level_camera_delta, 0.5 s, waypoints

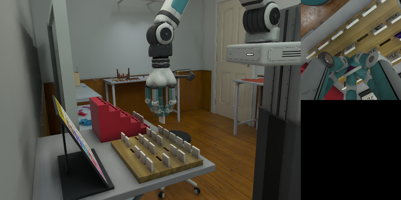R 33 203 733, 0 100 -3, -90 -1 -43, 12, tips 0 -13 145, 12 -6 145, 7 12 146, -8 12 146, -12 -6 145. Camera 324, -1 22 98, 100 3 0

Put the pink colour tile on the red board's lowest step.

R451530645493500498489t500500499i498503499m499495498r501496498l502503499
